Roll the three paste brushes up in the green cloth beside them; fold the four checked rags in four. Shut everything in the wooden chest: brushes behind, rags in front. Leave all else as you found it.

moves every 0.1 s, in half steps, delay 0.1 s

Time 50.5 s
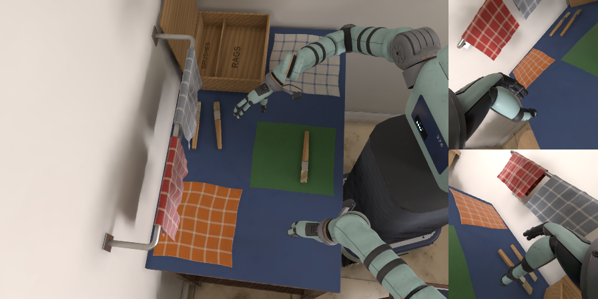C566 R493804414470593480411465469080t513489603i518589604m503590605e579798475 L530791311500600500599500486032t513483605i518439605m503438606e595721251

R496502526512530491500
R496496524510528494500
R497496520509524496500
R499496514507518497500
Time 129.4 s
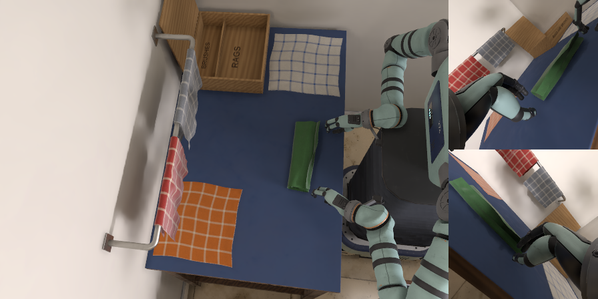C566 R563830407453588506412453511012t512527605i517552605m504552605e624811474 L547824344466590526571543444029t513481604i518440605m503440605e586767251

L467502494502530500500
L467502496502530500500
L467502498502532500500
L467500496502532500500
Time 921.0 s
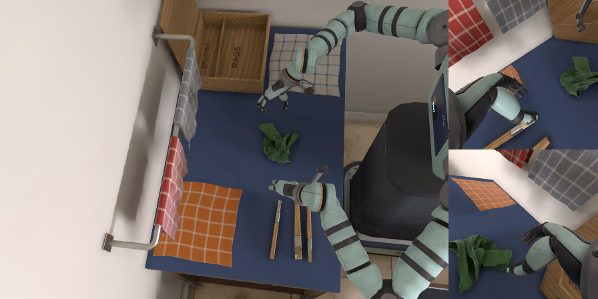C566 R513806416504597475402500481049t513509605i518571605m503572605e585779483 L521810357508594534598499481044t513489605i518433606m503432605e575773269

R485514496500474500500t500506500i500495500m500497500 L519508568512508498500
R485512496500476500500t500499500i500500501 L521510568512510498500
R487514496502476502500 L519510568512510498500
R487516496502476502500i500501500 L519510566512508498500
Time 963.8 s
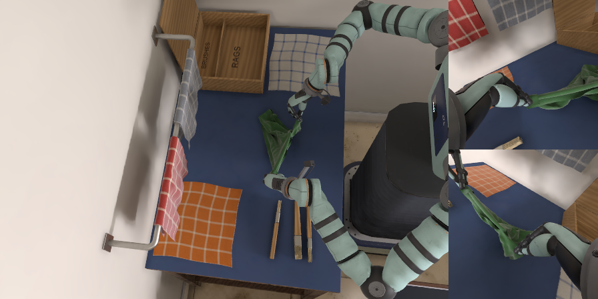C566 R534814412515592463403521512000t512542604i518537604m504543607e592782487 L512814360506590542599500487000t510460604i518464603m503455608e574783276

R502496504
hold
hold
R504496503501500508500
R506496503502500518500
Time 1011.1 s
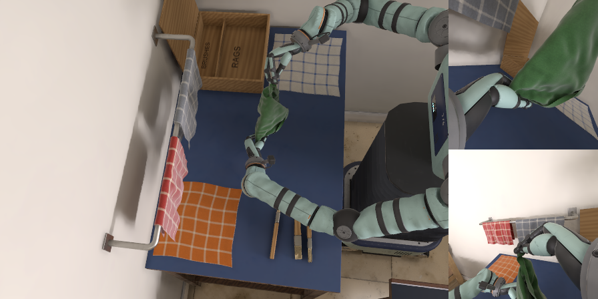C566 R513747408479549415403479512000t512546602i518537603m503545608e586773488 L506813397560538571577500436000t513464606i521460605m504463606e561789315

R502504502504500498500t504520489i497487493 L502478484494492503500
R500506502506502497500t504518491m501486493 L501470478493490505500t502479491e500488454
R501506504506502497500t504517491i497487493 L500464472491488507500e500482450
R501506504506500497500t504516492i497488494e500502498 L500464472491488507500e502482451
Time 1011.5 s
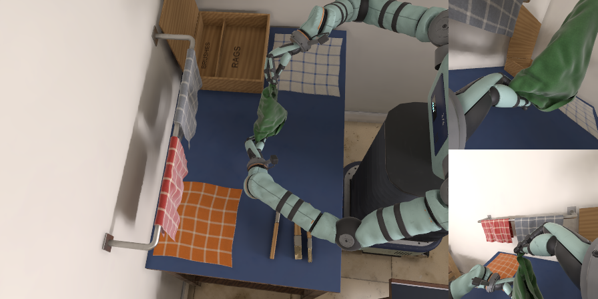C566 R512749409479552417403481512000t512546603i518538604m504545608e586772488 L505807392552544573582499442000t512461605i520459605m503465604e561787304

R501508506506500497500m501487492 L502464471491488507500
R501510506506502497500t503515492 L502464471491488507500
R501508506506502497500i497488494m501487493 L503462473491488505500
R501510506508502497500t503515493 L503462473491488505500
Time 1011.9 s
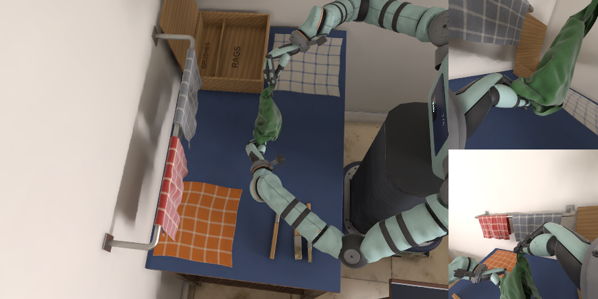C566 R512751410480556419402482512000t512546602i519538604m503545608e587772489 L505801387544552574586500449000t512461605i520459605m503465604e562781294

R501512508510502497500 L505462473491488505500
R501514508510500497500 L505462475489488505500
R501516508509500495500 L505462477489490505500
R501516510509502495500 L505462475489490506500
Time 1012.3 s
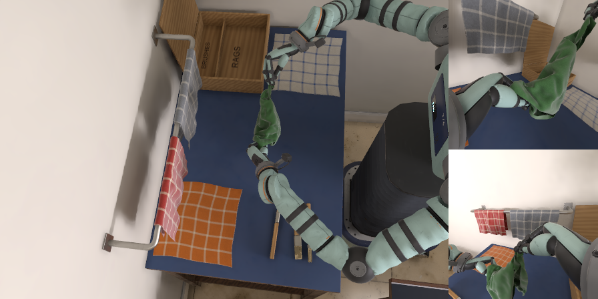C566 R512755412481561423402484512000t514546603i519540605m506546609e587771490 L505793381534559573591499458000t512461605i520458605m503465604e562773285

R501514510510502497500 L505462475489488506500
R501514508510502497500 L505462477489488505500
R501516508509502495500t502514493 L505462477489490505500
R501516510507502495500 L505462477488490504500
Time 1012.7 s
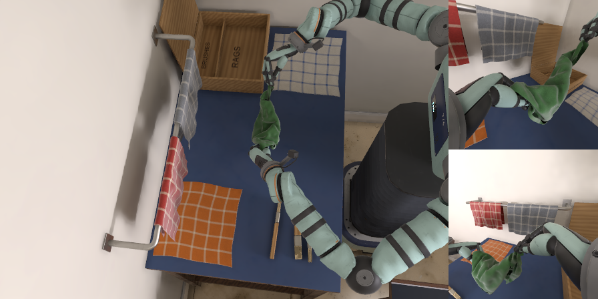C566 R511759414482567428402486512000t513546603i519540605m506546609e587769491 L505786376525567570594500466000t512461605i520458605m503465604e562764279

R504516512508502497500 L505460479491488505500
R504516512510500497500 L503460479493486507500
R504516512508500497500 L503460479493486509500
R504518514507502495500 L502460482493486509500
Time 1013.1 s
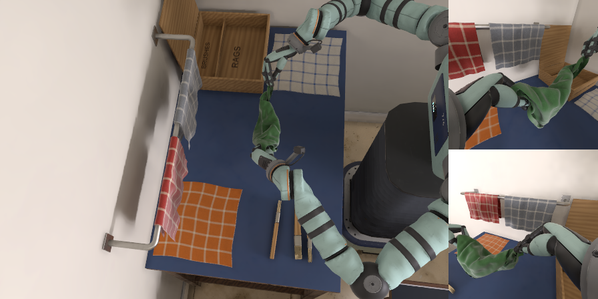C566 R511764417483572433401489512000t513546603i519540605m507547609e588769492 L505778371515572567597502476000t512461605i520458605m503465604e564756274

R504518514507500495500 L502460484495486509500
R504516512506500497500 L502464486495486507500
R503510510504502498500 L503472490497490504500
R503506506504500498500 L503482494499494504500
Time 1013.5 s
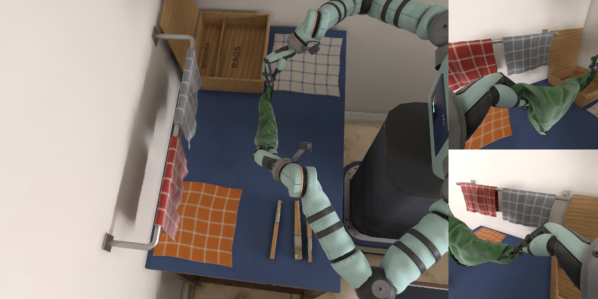C566 R512768420485576436401491512000t513546603i519540605m507547609e590769493 L505770367503576565599507486000t512461605i520458605m503465604e565752272

R502502502502500500500 L501490496498498502500
hold
hold
hold
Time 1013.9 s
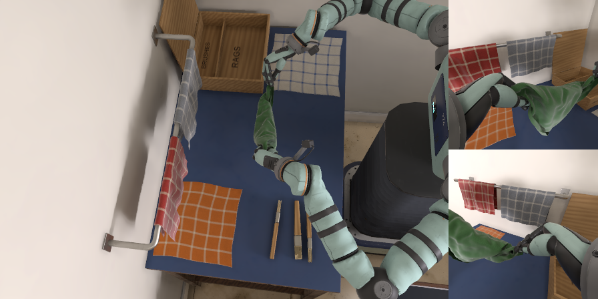C566 R512769420485576437401491512000t513546602i519540605m507547610e590769493 L505769366502576565599508488000t512461605i520458605m503465604e565751272

hold
hold
hold
hold
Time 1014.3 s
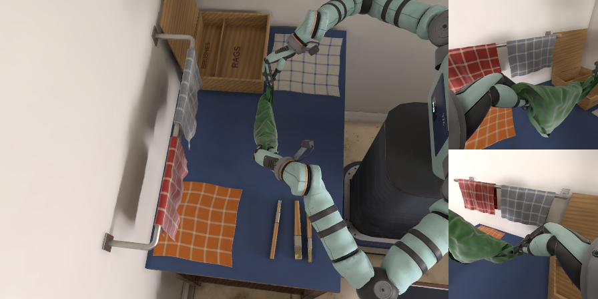C566 R512769420485576437401491512000t513546602i519540605m507547610e590769493 L505769366502576565599508488000t512461605i520458605m503465604e565751272

hold
R500504500500500502500 L500504500501500504500
R498512500503500506500 L498514500499498506500
R494526501505500509500 L494526503497498510500
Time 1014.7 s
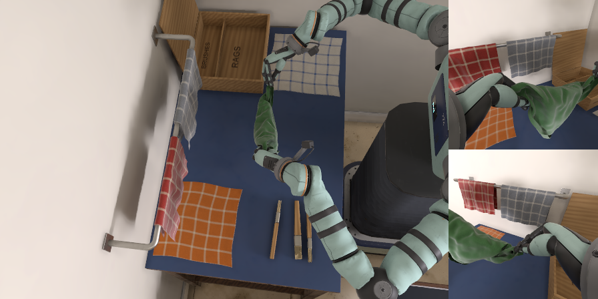C566 R511771420484577438401489512000t513546602i519540605m507547610e590770493 L504771366500577564599511488000t512461605i520458605m503465604e565753272

R492536501506500513500 L492536503498500514500
R490544501506502515500 L490544503498500516500
R488546502508502517500 L488546502496498517500
R488548500508502517500 L488548502496498517500
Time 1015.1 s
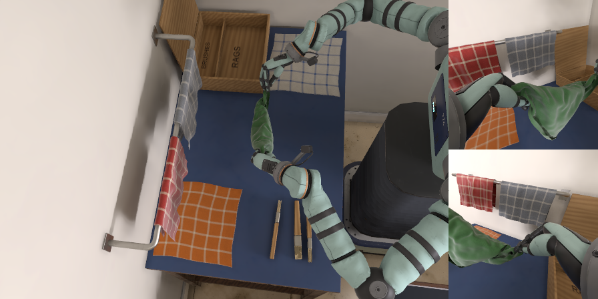C566 R508781421475578442403478512000t513546602i519540605m507547609e593779491 L501781367490578562597522488000t512461605i520458605m503465604e566761273

R488548502508502517500 L488548502496498519500
R492546501508502515500 L492548503496498517500
R496544499508502513500 L496546502496498515500
R502542498507502511500 L502542502496498515500
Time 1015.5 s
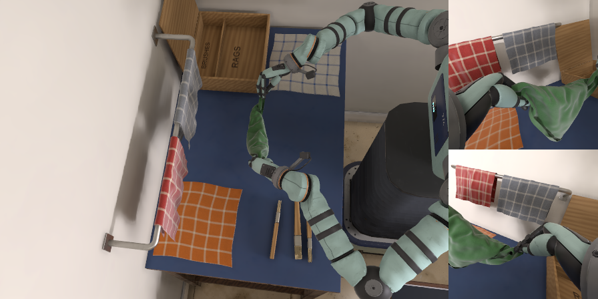C566 R505792421466578447407466512000t513546602i519540605m507547609e597787488 L499792367480578560594533488000t512461605i520458605m503465604e568772275

R510540499507502509500 L508540499496496513500
R512538498507504509500 L512538498495496511500
R514538496507504509500 L514538500495496509500e517534506
R514538498507504507500 L514538500495496509500
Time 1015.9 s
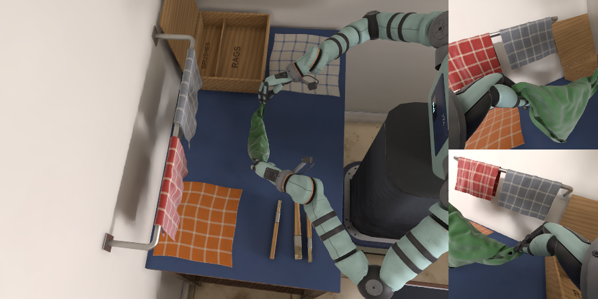C566 R507802421458578453410459511000t513547602i519540605m507547609e603795485 L500802367471578556591541489000t512461605i520458605m503465604e572781277

R514538498507504507500 L514540500495496509500
R514536496509502507500 L514538498495498509500
R516534496509502507500 L516534498495498509500
R518532498507504505500 L518530498495496507500
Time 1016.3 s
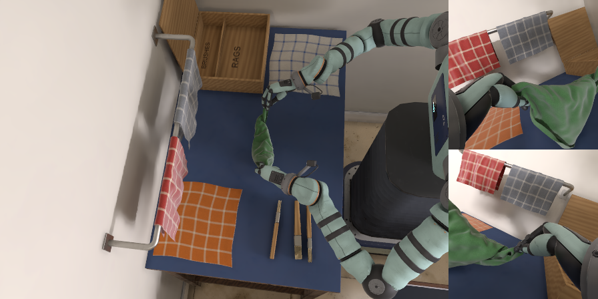C566 R510810420454578458412454511000t513547602i519540605m507547609e608801481 L503810367466578552588546489000t512461605i520458605m503465604e578789278

R522528497506504501500 L522526499494496503500
R524522495504502499500 L524524499494498501500
R526522495504502499500 L526522499494498501500
R526522497506504499500 L526520497494496501500
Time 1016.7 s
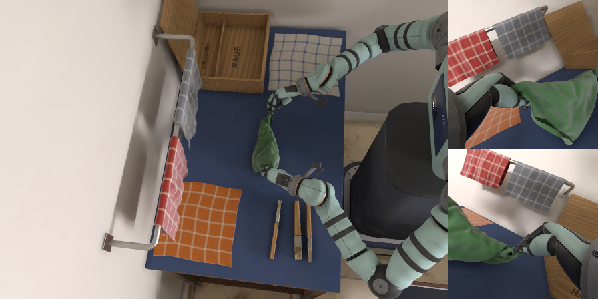C566 R514816420453580462412453511000t513547602i519540605m507547610e614806479 L508817366464580548588547489000t512461605i520458605m503465604e582794279

R526520497506504499500 L526520497
R526520495506502499500 L528522498496498501500
R526522497506502499500 L526522499494498501500e516512500
R526520497504502499500 L526520497494498501500e514510500
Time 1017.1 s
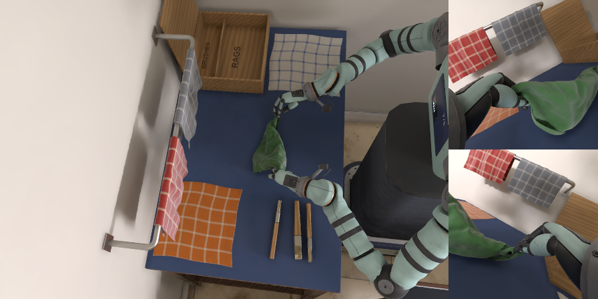C566 R520822419453581467412453511000t513547602i519540605m507547610e619809477 L513822366462581544588547489000t512461605i520458605m503465604e587798279

R526518497504502499500 L526518497496498501500e516512500
R526514497504502498500 L526516499496498499500
R526514497501502496500 L526514499496498497500
R526514497501502496500 L528512496498498496500
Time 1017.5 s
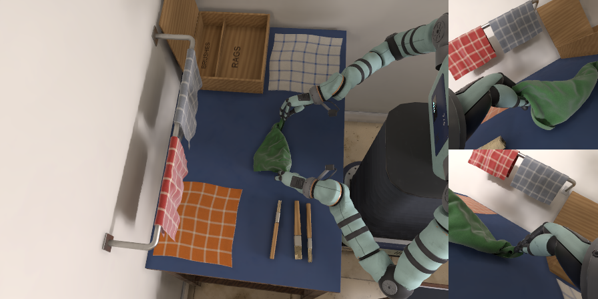C566 R525826419454583469412455511000t513546602i519540605m507547610e624812475 L518826365462583541588545489000t512461605i520458605m503465604e591801279

R526512497501500496500 L526512497498500496500
R526512495501500496500 L524512497498500496500
R524510495 L522510499
R518506498502502498500 L518506498498498498500
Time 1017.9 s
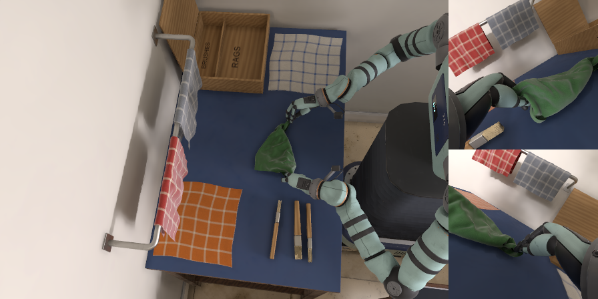C566 R531829418456585470410457511000t513546602i519540605m507547610e629813474 L524830364464585540590543489000t512461605i520458605m503465604e595802278

R512504498 L512504498
hold
hold
hold
Rt502510495i498490495m497488493
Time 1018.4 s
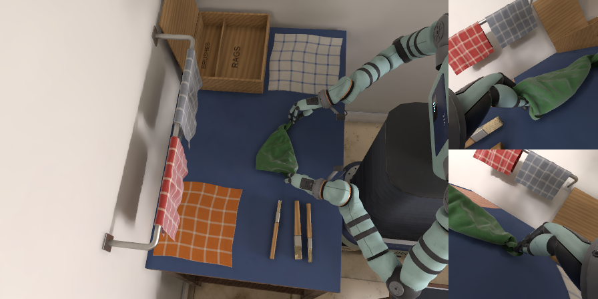C566 R532830418456585471410458511000t513546602i519540605m507547610e630813474 L525830364464585539590542489000t512461605i520458605m503465604e596803278

Rt501493501i499502500m497499496
Rt501476503i500518502m498513498
Rt501467503i500524502m500516497
Rt502464502i500523501m500515497
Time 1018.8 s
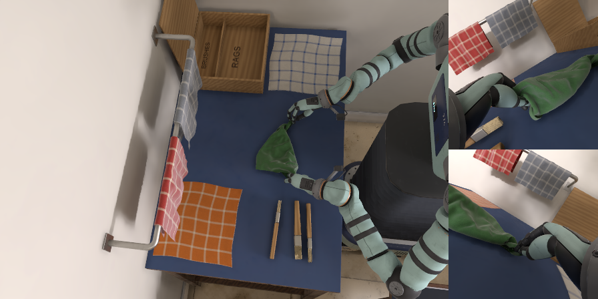C566 R532830418456585471410458511010t512531604i519552606m504557607e630813474 L525830364464585539590542489000t512461605i520458605m503465604e596803278

Rt501480500i499514500m500510498
Rt500493499i499506499m500504499
hold
Rt500501500
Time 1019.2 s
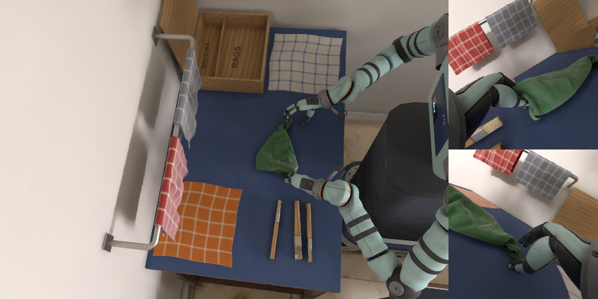C566 R532830418456585471410458511040t513513604i518565605m504566605e630813474 L525830364464585539590542489000t512461605i520458605m503465604e596803278

hold
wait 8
R502494504 L502492502500502498500
R503490506498498498500 L501484504502504498500
R503486508498498496500 L497472506502506498500
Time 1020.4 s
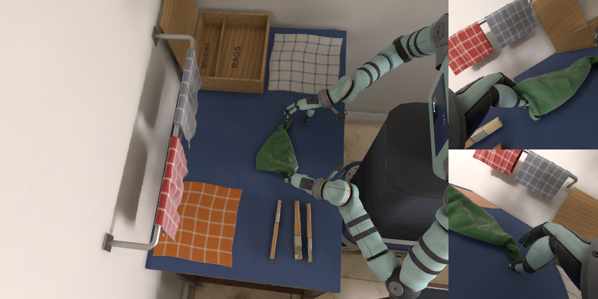C566 R532830418457585470410458511040t513513604i518565605m504566605e630813475 L525829365466585539590542488000t512461605i520458605m503465604e595802278

R502480512496498497500 L493464509503510496500e466470490
R502478514496498497500 L493460511503512494500e460464489
R504476516496498497500 L494458513503512494500e463464491
R504476516496498497500 L492456513503512496500e463464493
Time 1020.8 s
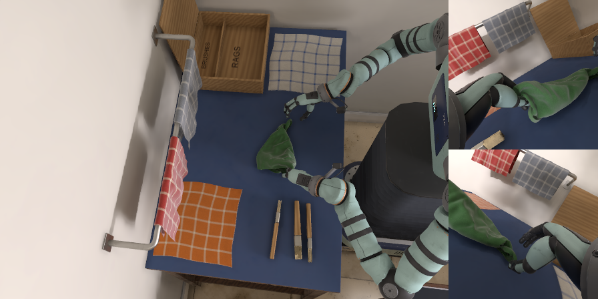C566 R532825421460585466408461511040t513513604i518565605m504566605e629810479 L523820368474586545591538481000t512461605i520458605m503465604e587795276

R504476514496498497500 L492454513503512496500
R502476516493498495500 L493456511503512494500
R502474514493498495500 L491454511503512494500
R500474512491498495500 L490452513501518496500
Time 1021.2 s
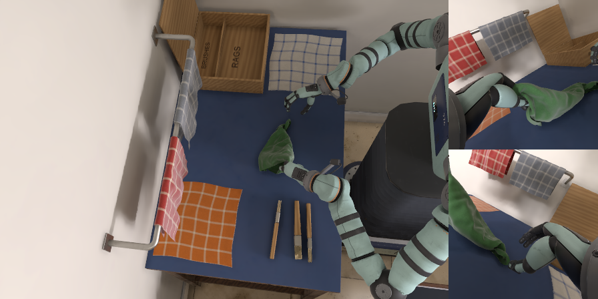C566 R533820424463585463407465511040t513513604i518565605m504566605e627806484 L521812370481585548590535474000t512461605i520458605m503465604e579787274

R497472510487498496500 L488448514500522498500
R495470507485496494500 L486444516498526500500
R493470505483494492500e480470529 L484440516496530502500
R491470505481494492500e479468527 L482438516496532502500
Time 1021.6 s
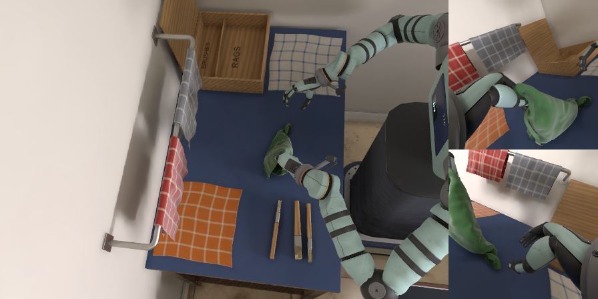C566 R531815425469582452405471512040t513513604i518565605m504566605e624801490 L518800374490586549583534457000t512461605i520458605m503465604e570772273

R490468503479496495500e483472522 L484438516498534502500
R492468503479496495500e484474520 L484438516496534502500
R492470503479494493500 L482438516496532502500
R490470503481494492500 L482438514496532502500
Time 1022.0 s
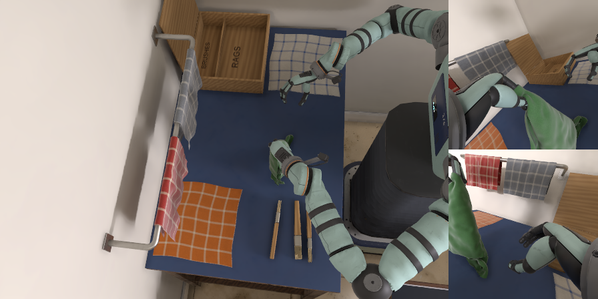C566 R529808426475575439403478513040t513513604i518565605m504566605e621795494 L514787377501588548569534436000t512461605i520458605m503464604e562752276

R488472504481494494500 L484440514499532504500
R488478502483494494500 L490444513501532508500
R486480500485494496500 L494448513503532510500
R486484498486494498500 L495450511504530512500
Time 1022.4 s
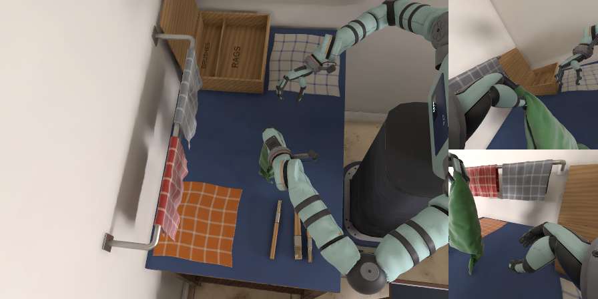C566 R526803426481567428402484511040t513513604i518565605m504566605e617790497 L511775380508588547550537422000t512461605i520458605m503464604e558748280

R484486498486494498500 L495454511504530514500
R484486498487494496500 L495454511506530515500
R484484500487494496500 L495454509506530515500
R484484500488494498500 L497454508506528513500
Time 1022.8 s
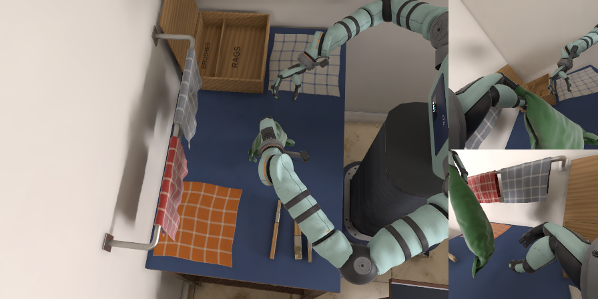C566 R522800425487560421401488507040t513513604i518565605m504566605e613786498 L509766383509587548526545414000t512461605i520458605m503464604e555751286

R484484498488496498500 L497454508506528513500
R486486498488496498500 L495458509506528513500
R486488500488496498500 L495460509504524512500
R490490499490496499500 L497470506503518510500
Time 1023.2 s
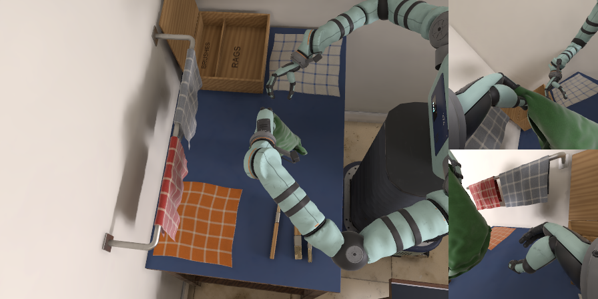C566 R518797425492551414401491504040t513513604i518565605m504566605e609784498 L507756385511586549501550413000t512461605i520459605m503464604e551750294

R496492499 L500480502503512506500
R500492498498500500500 L502488500
L504494499500500502500
hold
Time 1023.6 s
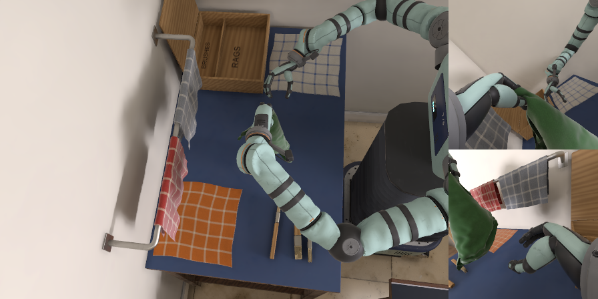C566 R517797425492550414400491504040t513513604i518565605m504566605e609784498 L507754385511586550497550414000t512461605i520459605m503464604e550750297

R502498498 L502498498
hold
hold
hold
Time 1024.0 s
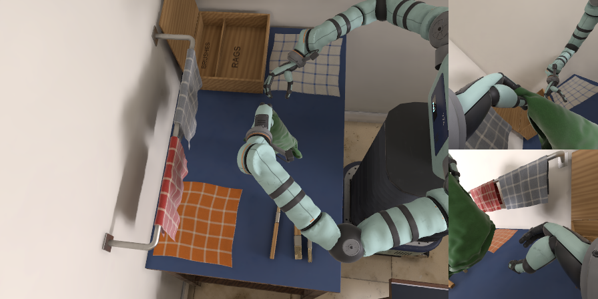C566 R517797425492550414400491504040t513513604i518565605m504566605e609784497 L507754385510586550497550414000t512461605i520459605m503464604e551750297

hold
hold
hold
hold
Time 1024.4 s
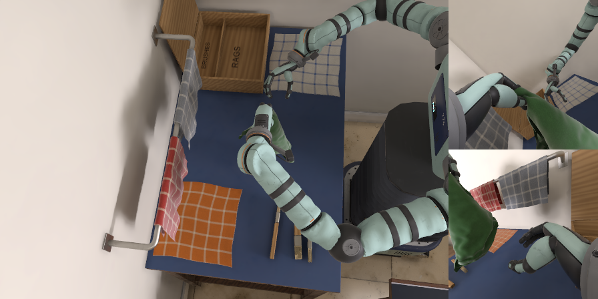C566 R517797425492550414400491504040t513513604i518565605m504566605e609784498 L507754385510586550497550414000t512461605i520459605m503464604e551750297

hold
hold
hold
hold
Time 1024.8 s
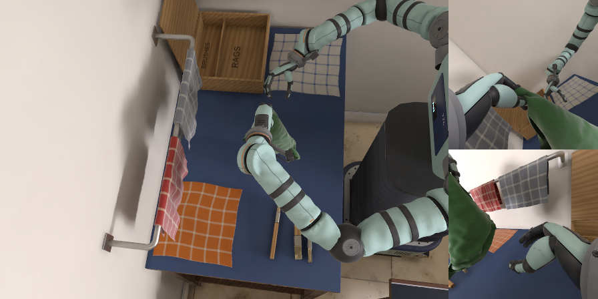C566 R517797425492550414400491504040t513513604i518565605m504566605e609784498 L507754385510586550497550414000t512461605i520459605m503464604e551750297

hold
hold
hold
hold
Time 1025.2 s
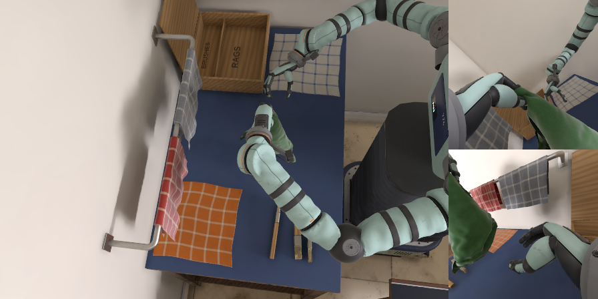C566 R517797425492550414400491504040t513513604i518565605m504566605e609784497 L507754385510586550497550414000t512461605i520459605m503464604e551750297

hold
hold
hold
hold
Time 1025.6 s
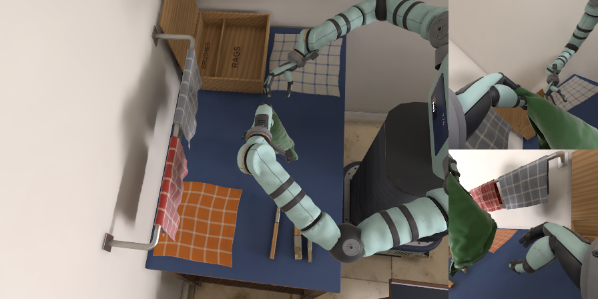C566 R517797425492550414400491504040t513513604i518565605m504566605e609784497 L507754385510586550497550414000t512461605i520459605m503464604e551750297

hold
hold
hold
hold
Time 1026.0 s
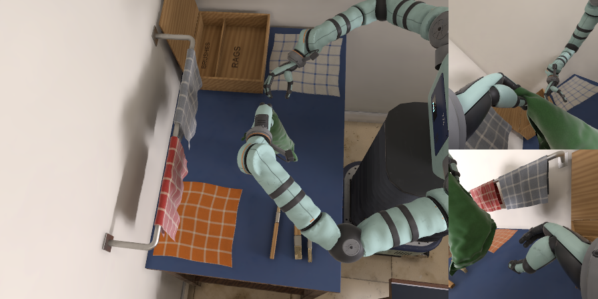C566 R517797425492550414400491504040t513513604i518565605m504566605e609784497 L507754385510586550497550414000t512461605i520459605m503464604e551750297

hold
hold
hold
hold
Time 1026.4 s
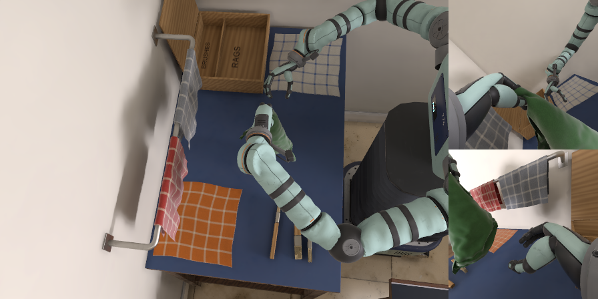C566 R517797425492550414400491504040t513513604i518565605m504566605e609784497 L507754385510586550497550414000t512461605i520459605m503464604e551750297

hold
hold
hold
hold
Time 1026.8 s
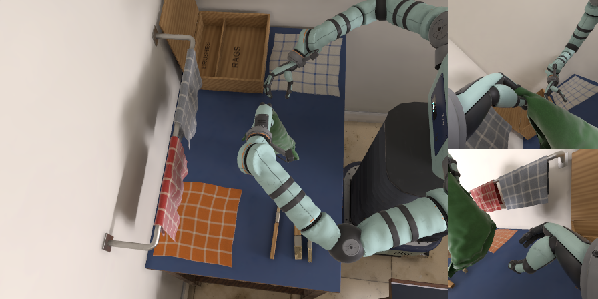C566 R517797425492550414400491504040t513513604i518565605m504566605e609784497 L507754385510586550497550414000t512461605i520459605m503464604e551750297

hold
hold
hold
hold
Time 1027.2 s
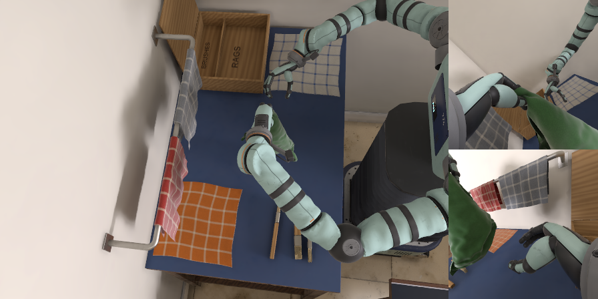C566 R517797425492550414400491504040t513513604i518565605m504566605e609784497 L507754385510586550497550414000t512461605i520459605m503464604e551750297

hold
hold
hold
R502496498502500500500 L496500502
R504496499506500499500 L489504505e493514525
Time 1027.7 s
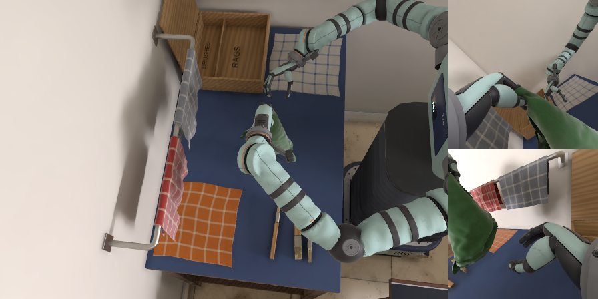C566 R517797425492550414400491504040t513513604i518565605m504566605e609784498 L507754385510586550497550414000t512461605i520459605m503464604e550750297

R504496503510500499500 L477510511e487518542
R503496506512500500500 L466516517e488512550
R503496506514500500500 L460518519e488508560
R502496504516502498500 L460522519e490508564
